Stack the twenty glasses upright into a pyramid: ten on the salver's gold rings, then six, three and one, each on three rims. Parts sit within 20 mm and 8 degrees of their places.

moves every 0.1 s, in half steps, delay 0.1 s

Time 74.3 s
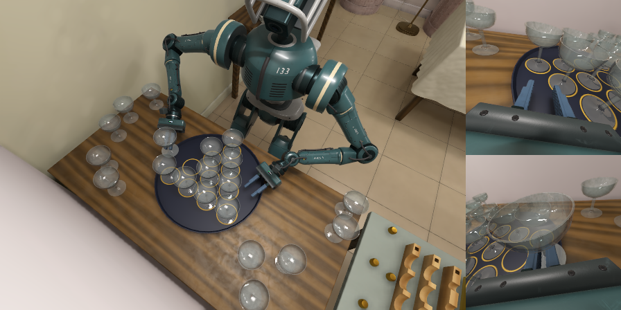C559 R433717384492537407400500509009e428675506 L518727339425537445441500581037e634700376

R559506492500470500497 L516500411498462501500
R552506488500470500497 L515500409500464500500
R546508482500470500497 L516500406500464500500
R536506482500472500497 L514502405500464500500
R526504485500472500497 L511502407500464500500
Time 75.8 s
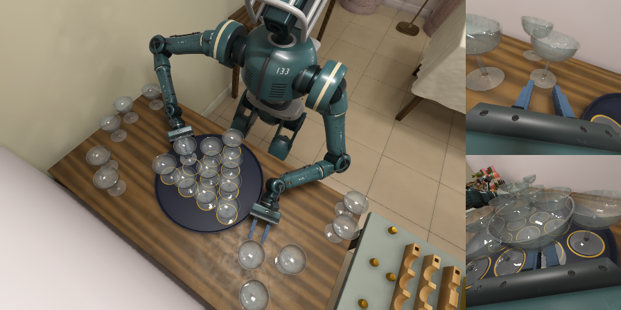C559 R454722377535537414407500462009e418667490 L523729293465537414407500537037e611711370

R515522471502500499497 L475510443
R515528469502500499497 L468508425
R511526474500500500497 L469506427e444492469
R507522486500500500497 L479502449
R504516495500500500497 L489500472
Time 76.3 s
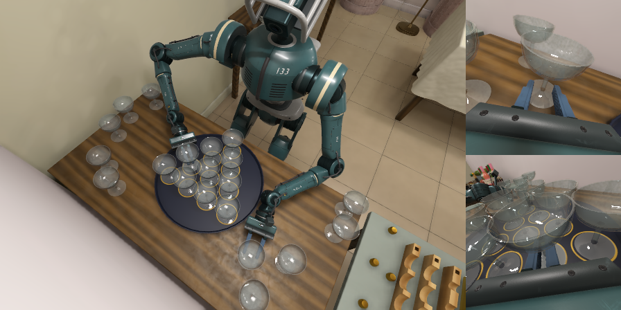C559 R457727371536537414408501462009e419673483 L517730278465537414407500537037e601709364

R502508499500500500497 L495500489
R500502500500500500497
hold
hold
R500500500500500500529 L500500500500500500470
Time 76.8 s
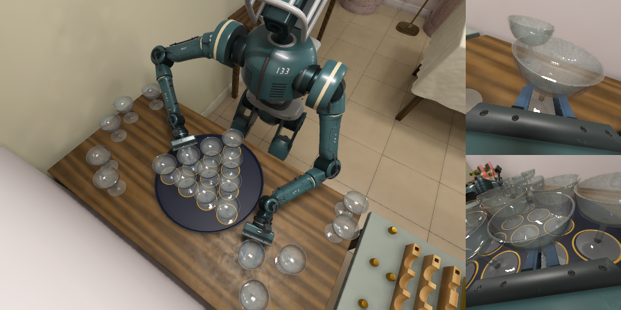C559 R457729370536537414408501462009e419675482 L515731275465537414407500537037e598709362

hold
hold
L500498500
hold
L500498500500500500497
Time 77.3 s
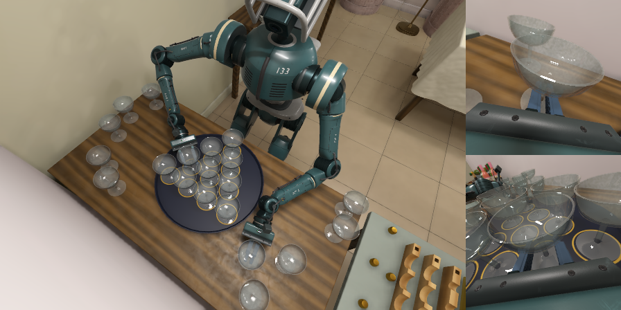C559 R457729370536537414408501462038e419675482 L515731275465537414407500537009e598709362

R497498509 L500494500
R489494524 L500486500500500500497
R477492539498504501500 L500472504499502498500
R461492547498512501500 L499456513499506498500
R446494542500522500500 L494442523498514501500
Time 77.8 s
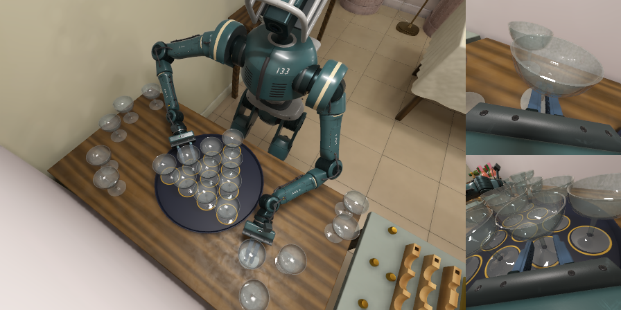C559 R454728376534537413407500464038e420673487 L515727275464537414408500539009e599708361

R435496528500530500500 L493432533498522501500
R427500516500536500500 L492430543500526500500
R424500508500538500500 L491432549500528500500
R425500506500538500500 L490436551500530500500
R424498504498538501500 L489440550500530500500
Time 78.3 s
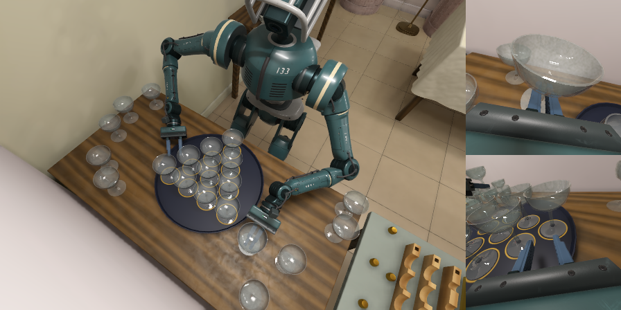C559 R435728382506538408400500493038e427677502 L513709286447537424418500557009e610700356

R425498506498538501500 L488444551500528500500e535462484
R423498507500540500500 L485450555500528500500e530466488
R423498507500540500500 L483456559500530500500e526466488
R425498506500540500500 L479466564500530500500e521468489
R425500506500538500500e536552489 L474476567500528500500
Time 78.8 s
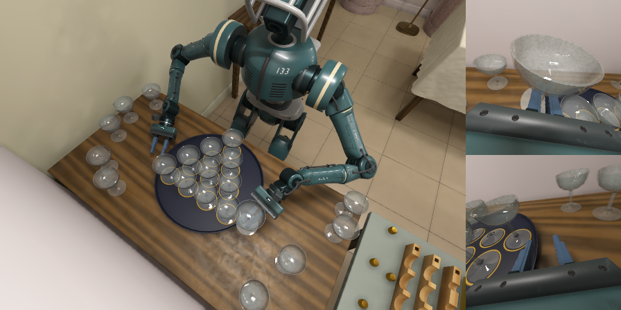C559 R415727384474537411404500529038e435688506 L509696301428537441437500577009e620689352

R425498506500538500500e535550480 L470482572500528500500
R425498506500538500500e530546473 L469488573500530500500
R424498504498538501500e525544465 L467492574501530502500
R421500503498538501500e520544458 L464496576501530502500
R418500503500538500500e517540449 L461498576500528500500
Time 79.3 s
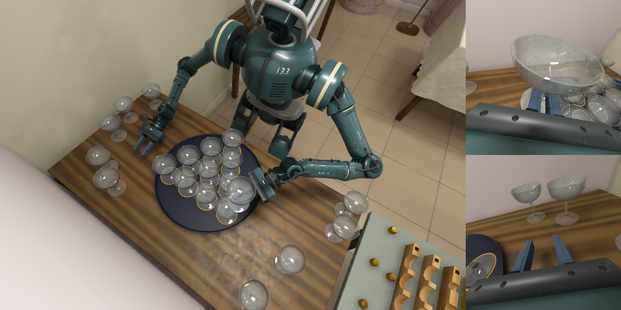C559 R394728386444537426420500560038e443701500 L501692320415537462459500591009e622684350

R422500498500534500500e511532440 L461504568500526500500
R429502489500528500500 L462512548500520500500
R444506484500518500500 L469518530500512500500
R467506486 L480514510500506500500
R486502493 L491508501
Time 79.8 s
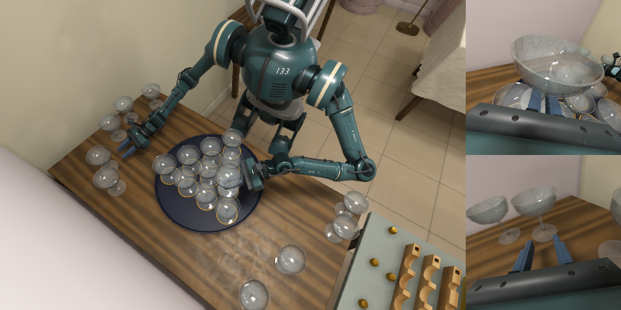C559 R376729383428537441437500578038e445708485 L492695334410537478476500597009e616686348

R496500498
hold
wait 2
R476506478 L489510498
R449512454 L475520495502500499500
R436512446 L472526494
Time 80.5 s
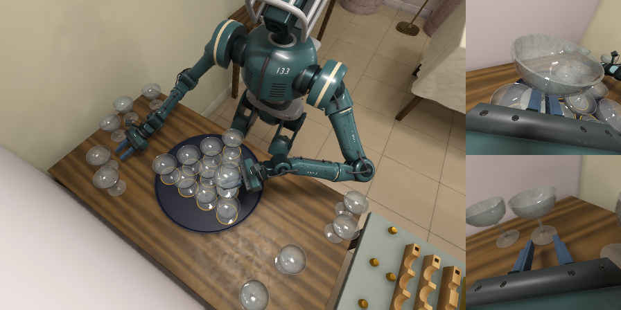C559 R374729381428537441437500578038e444708481 L491696334410537478477500597009e614687348

R440508451 L480524494e483500492
R459502467 L489518498e491496494
R477500484 L496510498
R493500493
R499500498 L500502500
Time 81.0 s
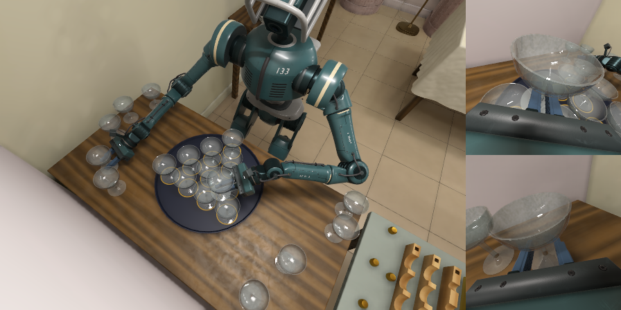C559 R361731371428537441437500577038e438704467 L486702332410538479477500597009e610689347

L500500500
R498500501500502500500
hold
hold
R500500500500500500469 L500500500500500500529
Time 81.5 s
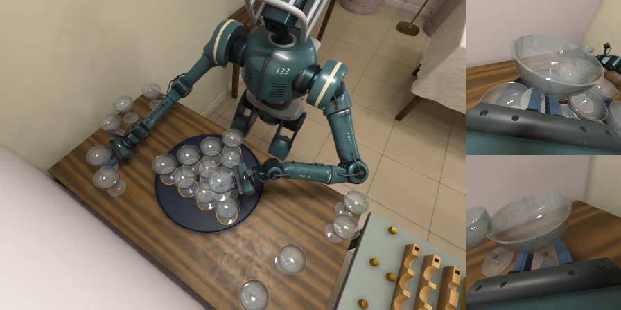C559 R361731370428537442437500578038e438704466 L486702333410537479477500597009e610689347

hold
hold
hold
hold
hold
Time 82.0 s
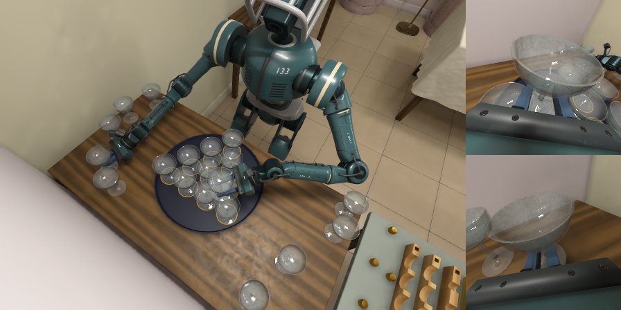C559 R361731370428537442437500578010e438704466 L486702332410537479477500597038e610689347

R500498500 L503500501
R503488501500500500497 L518496505
R505472504500498500497 L535494506
R518452510500494500497 L554490496498494501500
R536440515500488500497e485484550 L566490481498484501500
R565434508500482500497e485482558 L563494457500474500500
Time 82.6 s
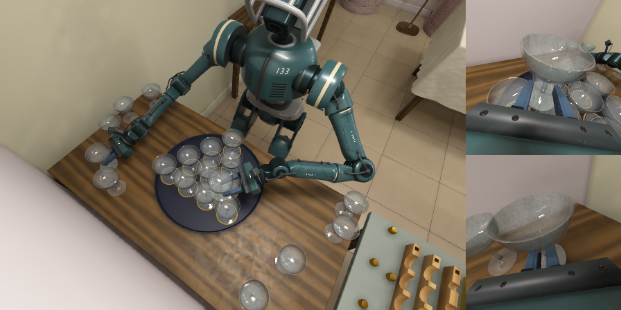C559 R362726371429537441436500577009e436702470 L493701333410537477475500597038e617686348

R585432499500476500497e482476557 L551498436500468500500
R599436491500472500497 L544502424500464500500
R603440486500470500497 L540506422500464500500
R605442482500470500497 L535510425500464500500
R606444479500470500497 L530512425500462500500
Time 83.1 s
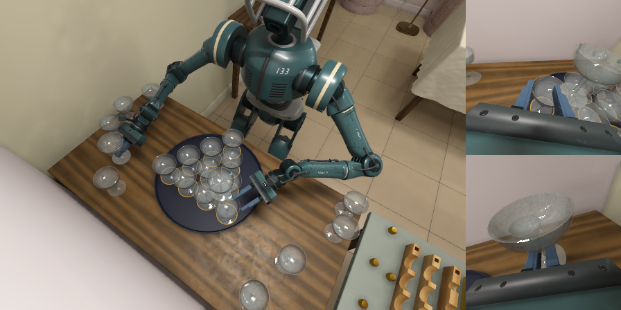C559 R384708371443537427421500561009e432696484 L506700316420537452449500586038e624688353

R606448476500468500497e487478509 L528520429500462500500
R608452475500468500497 L525528432500464500500
R612464475498468501497 L522536435500464500500
R615474475498468501497 L519538438500464500500e455548519
R617482474500468500497 L518542440500462500500e449548521
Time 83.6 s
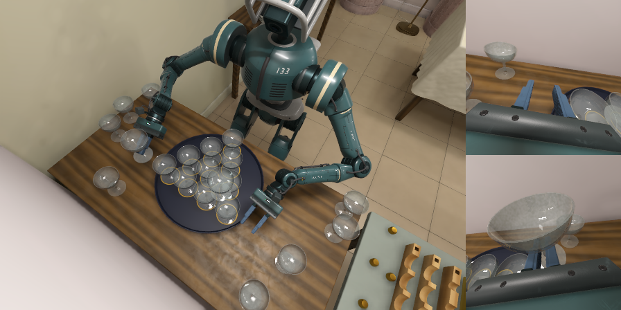C559 R413696365466537414407500537009e428690485 L514707297441537429423500564038e618696356

R617486474500468500497 L517546441500462500500
R617490474500468500497e503514465 L516548440500464500500
R618494473500468500497e508520457 L516548437500464500500
R617496471500470500497e511520450 L517548434500464500500
R612500470500472500497e513520446 L516548433500464500500
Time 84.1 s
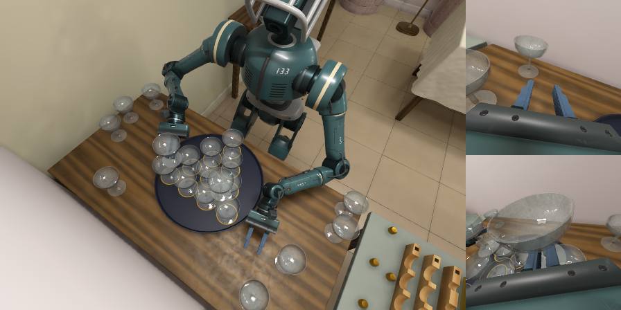C559 R444692357492537408400500508009e429693477 L518719281468537413406500534038e604706360

R592508469500476500497e516520451 L510540434500474500500
R567514471500484500497 L502530441499484498500
R538514478499492498497 L502516458499492498500
R516512487499496498497 L499508479
R504506495500498500497 L499500491
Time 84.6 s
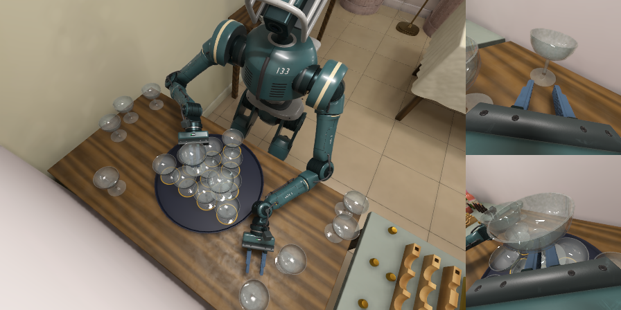C559 R466695350509537408400500490009e433698466 L520729265487537408401500514038e589707359

R499502498500500500497
R500500500500500500497
R500500500500500500497
R499500498500500500497 L500500496
R504508488499500498497e500498488 L494506468
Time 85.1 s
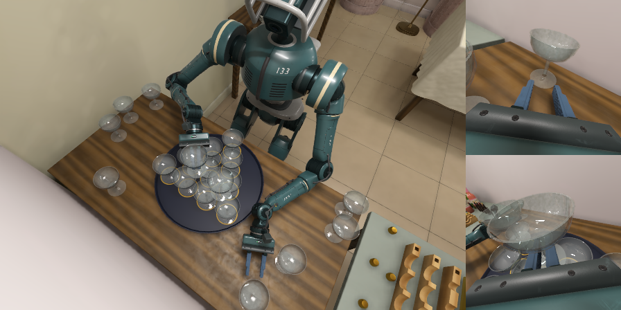C559 R467696349510537408401500490009e433699465 L520729264487537408401500514038e588706358

R510518475499500498497e499498479 L487510437
R509522473500500500497e505502478 L487508421
R507522478500500500497e509508485 L489504421
R505516490499500498497e508508495 L493500445
R502512496500500500497e504504500 L496500472501500502500
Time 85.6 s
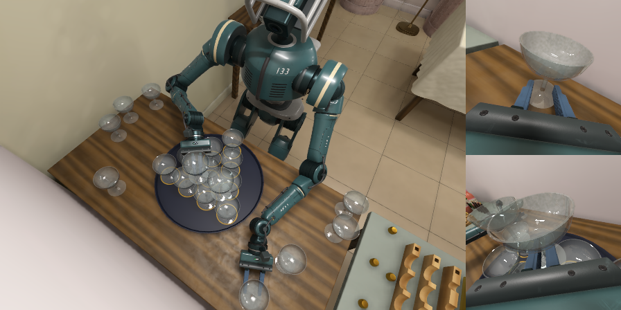C559 R468700344510537408401500490009e434699461 L518730248487537408401501514038e577700352

R502504499500500500497e503502501
R502500499500500500497e500502500
R500500500500500500497 L500500500
R498500501500500500497
R498500501500500500529 L500500500500500500469
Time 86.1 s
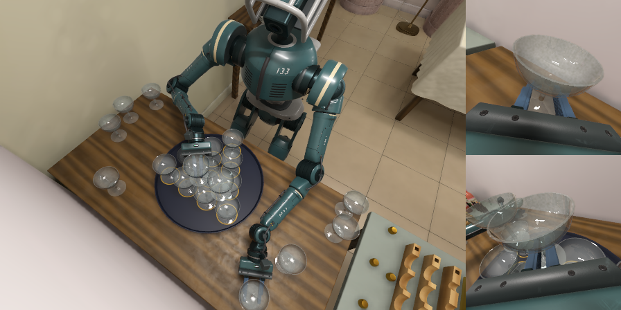C559 R469702343510537408401501490009e434700461 L517730245487537408401500514038e574697350

R500500500
hold
hold
hold
hold
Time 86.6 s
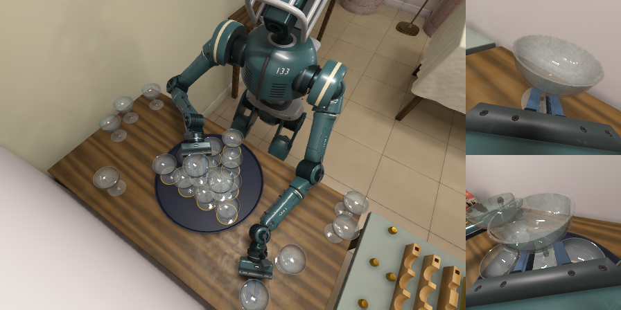C559 R469702343510537408401501490038e434700461 L517730245487537408401500514009e574697350

R499500503 L500498500
R499498513 L497486499500500500497
R497494528 L493472504
R491492544501502502500 L478456517498506501500
R482492552501504502500 L467448533500514500500
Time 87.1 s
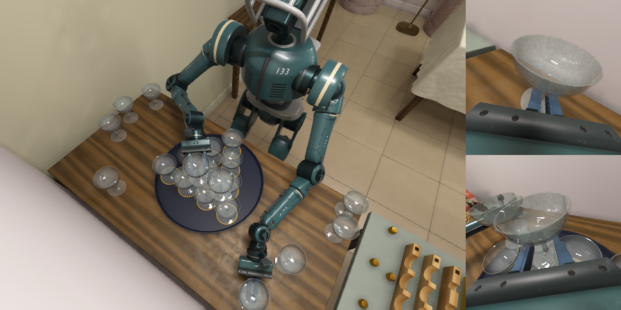C559 R468701347510537408401501490038e433699463 L516727246487537408401500514009e575697350

R459494548500508500500 L467436552499524498500
R438498540500512500500 L474428570500532500500
R427500531500516500500 L482428576500536500500
R423500524500518500500e492482543 L487430580500538500500
R418500520500518500500e495484539 L491436582500540500500
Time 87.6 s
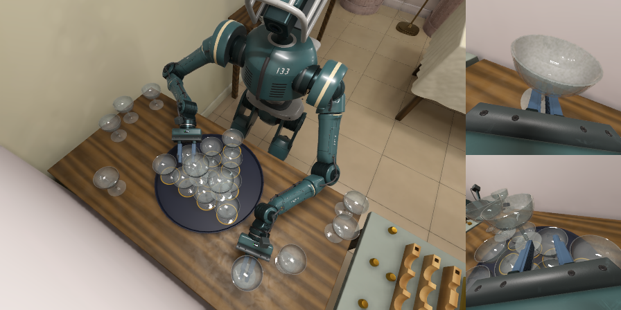C559 R454700358500537407400500500038e429693477 L509709262463537415408500539009e590698349

R418500520498518501500 L495438584498540501500
R418500517500518500500 L498448589500538500500
R419502515500518500500 L502454599500538500500
R419502515500518500500 L504462605500538500500
R419506515500518500500 L504468612500538500500e569468510
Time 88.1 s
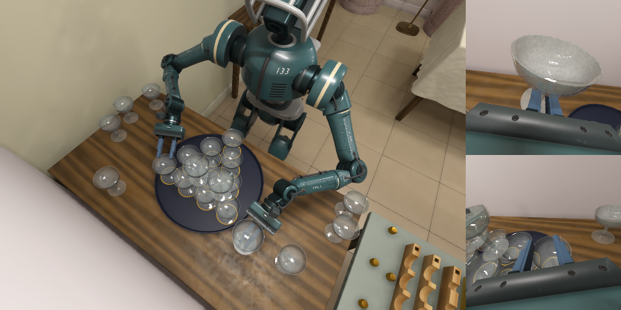C559 R432700363485537408401500516038e427688486 L508695287436537433428500569009e611691348

R418508513500520500500 L503472615500536500500
R419514512500520500500 L503476615501536502500
R423524510500520500500e509512506 L503480615501538502500
R427536509500520500500e514524500 L500482617500538500500
R435548506500520500500 L495484618500540500500
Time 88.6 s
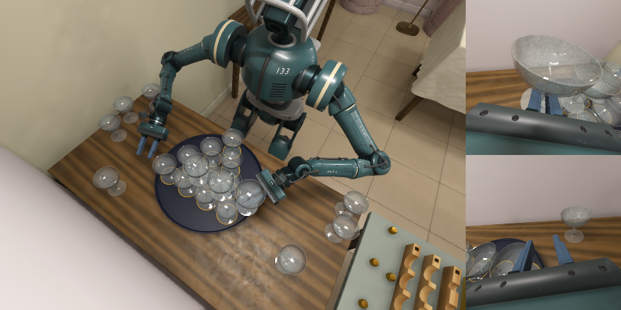C559 R411704366469537413406500533038e427687490 L509689318417537458455500589009e627681351

R442554502500520500500 L489490615500540500500
R447560499500520500500 L476496611501538502500
R449562495500518500500 L464504607501536502500
R449564490500518500500 L452514603500534500500
R450558485498516501500 L447526594500528500500
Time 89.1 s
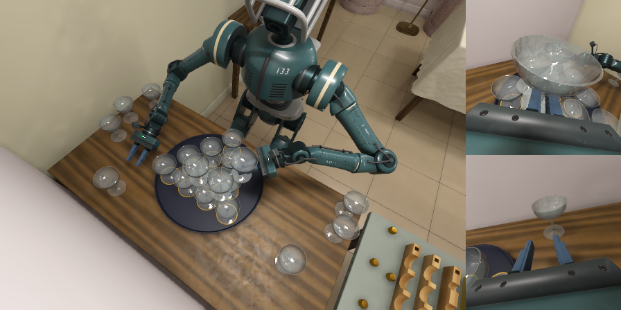C559 R396720367455537419413500549038e432696486 L504688348408537489488500599009e630677350

R460544478500512500500 L448532570500518500500
R470528476 L456532546500510500500e451534494
R480512480501502502500 L470524524500506500500e468514492
R488504489 L484514505e486500493
R497502495500502500500 L494508499
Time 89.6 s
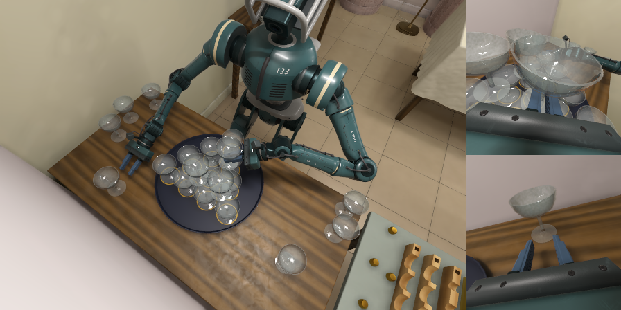C559 R387729361449537423417500555038e436702476 L492695362407537501501501600009e617686348

L499502498
hold
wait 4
L502498499
hold
hold
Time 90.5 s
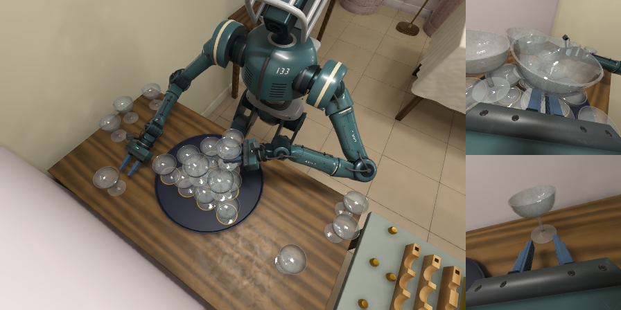C559 R387729361448537423417500556038e436702475 L492696361407537501501500600009e616686347

hold
R481504471e502502466 L488510493502500499500e490496492
R463510443 L478520488e480494487
R455512427 L477524486e480498491
R456508433 L483522492e486498493
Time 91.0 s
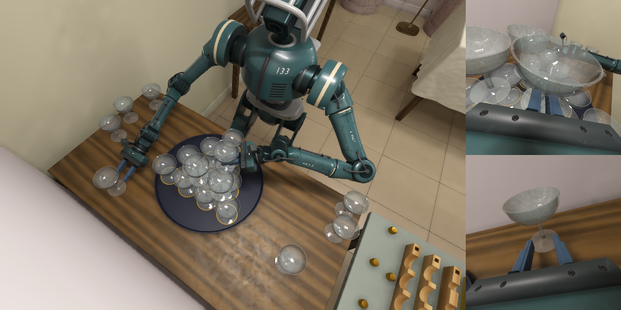C559 R382731353448537423417500556038e436702468 L489698360407538501501500600009e614685346

R470500453 L491518497e491496494
R485500477 L496512498e497494495
R495500492 L500506500
hold
hold
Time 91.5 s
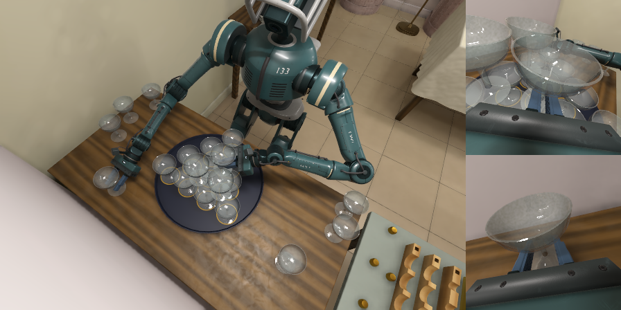C559 R376731345448537423417500556038e435698454 L487702359407537501501500600009e612684345

hold
hold
R500500500500500500469 L500502500500500500529
hold
hold
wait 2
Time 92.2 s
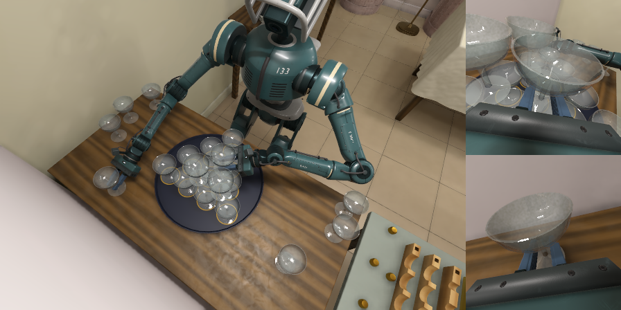C559 R376731345448537423417500556019e435698454 L487702359407537501501500600033e612684345

hold
R500498500 L503498501
R500490500500500500497 L516496499
R503478501500500500497 L537492498
R510462505498496501497 L558492491498496501500
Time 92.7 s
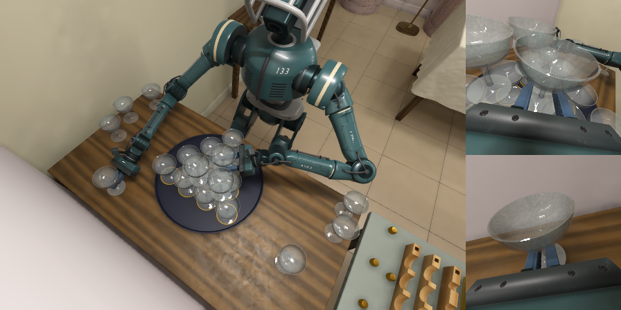C559 R376730345448538423417500556009e434698455 L490701359407537501501500600038e614684345

R521452510500492500497 L575494480498488501500
R534442519500488500497 L582502461500478500500
R546438523500484500497 L582514447500470500500
R555440526500482500497 L575522439500466500500
R558442527500480500497 L565526439500466500500
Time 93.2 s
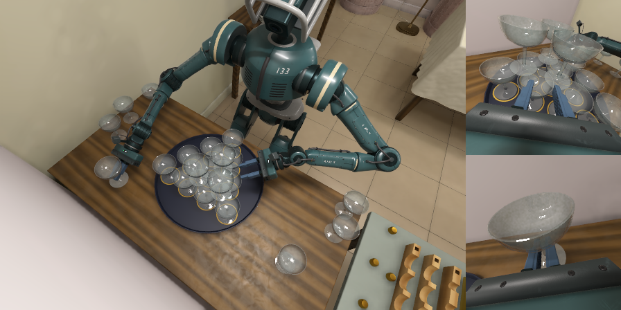C559 R384716349456537418412500547009e428693465 L510702349409537484483500599038e633676353

R561444527500478500497 L557528441500464500500
R561446527500478500497 L552528445500464500500
R565450527500478500497e483462544 L550526448500464500500e522520538
R568452527500478500497e487464542 L548526450500464500500
R572458527500478500497 L549528451500462500500
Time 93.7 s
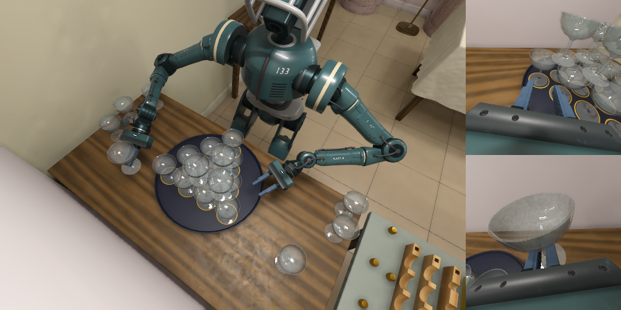C559 R401701356472537411404500530009e422682479 L525709334419537455452500588038e643677364

R576464525500478500497 L552528452500462500500
R579474523500480500497 L552530452500464500500
R582480520500480500497 L552530452500464500500
R585488521500480500497 L553530454500464500500
R587490520500480500497 L555530452500464500500
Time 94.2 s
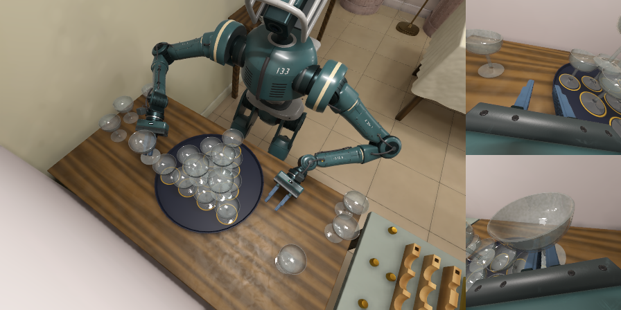C559 R422693362490537408401500511009e420674487 L539717321438537431425500567038e646683372

R586496515500480500497 L558532450500464500500
R583500510500480500497 L561532451500464500500
R569510500500484500497 L557528456499470498500
R551516491500490500497 L548524464499478498500
R528516489500494500497 L533516474500488500500
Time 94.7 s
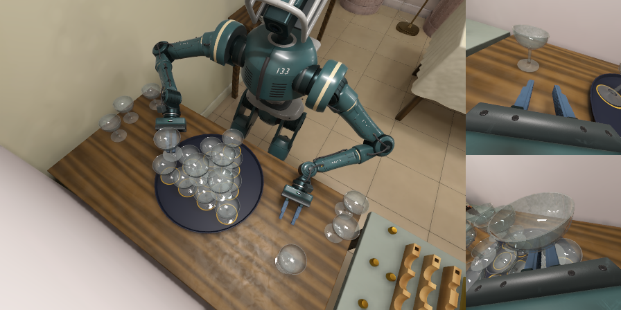C559 R443694365504537407400500495009e420674489 L554725309462537415409500541038e645689378

R510510493499498498497 L517508486
R501506497500500500497 L508502495
R499502498500500500497
R499500498500500500497
R500500500500500500497
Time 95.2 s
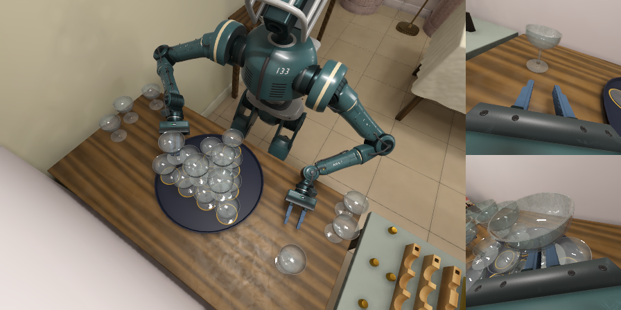C559 R445696363506537407400500493009e421677486 L558727306465537414408500538038e646688378

R500500500500500500497
R500498500500500500497
R500498500500500500497 L498502501
R500500500500500500497
R500500500500500500497
R500500500500500500497
R500500500500500500497
R500500500500500500497
R503504493500500500497
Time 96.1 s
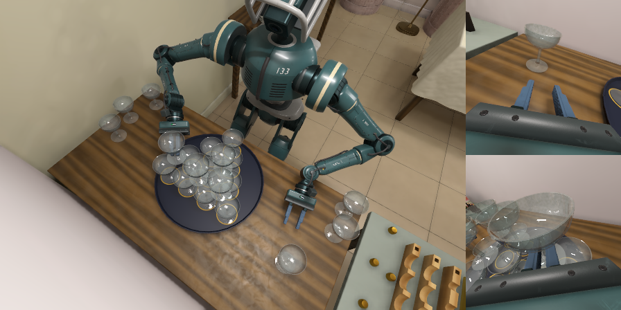C559 R445696363506537407400500493009e421677486 L558727306464537414408500538038e646688378

R509514480499500498497e509526480
R510522475499500498497e511534474
R509524477500500500497e511530476
R506518484500500500497
R502514492500500500497
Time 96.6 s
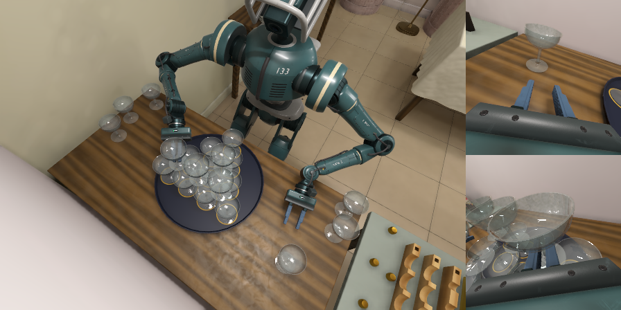C559 R447700358506537407400500493009e423683482 L558727306465537414408500538038e646688378

R501508497500500500497
R500504500500500500497
R500500500500500500497
R498500501500500500497
R500500500500500500497
R500500500500500500528
hold
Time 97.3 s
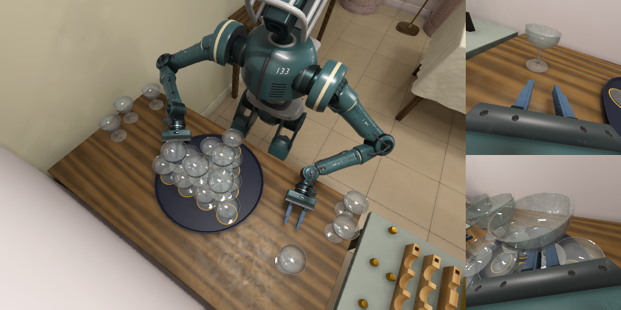C559 R447702358506537407400500493009e423684481 L558727306464537414408500538038e646688378

hold
hold
hold
hold
R499498510
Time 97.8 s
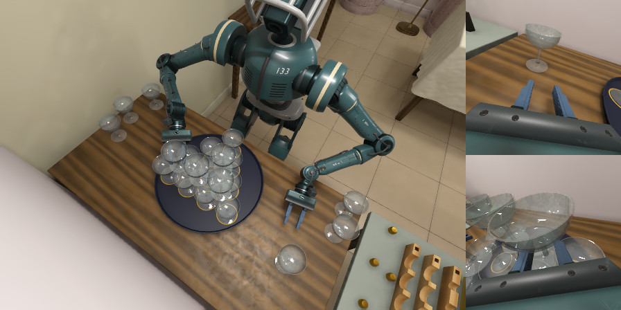C559 R447702358506537407400500493037e423684481 L558727306464537414408500538038e646688378

R499496527
R489494550501504502500
R477496567500510500500
R460502571500520500500
R444512565500530500500
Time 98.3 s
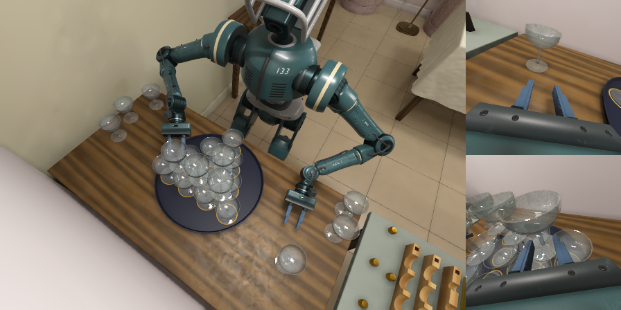C559 R445701367503537407400500497037e423679491 L558727306464537414408500538038e646688378

R439524556500536500500e529508555
R441532548500538500500e536528544
R445538543500540500500
R450542540500540500500
R452544540500538500500
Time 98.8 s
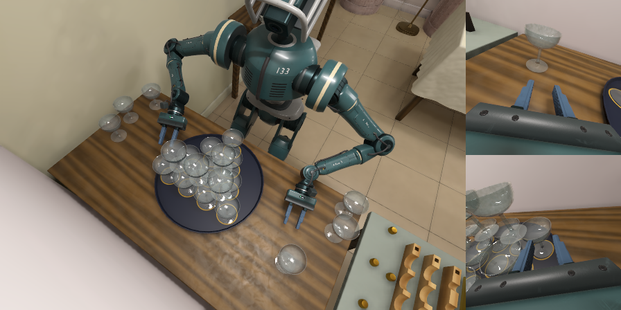C559 R430707382474537411404500528037e430681505 L558727306464537414408500538038e646688378

R452546540500538500500
R453550542500540500500
R453552545500540500500
R453548545500534500500
R456542543500526500500e543530511
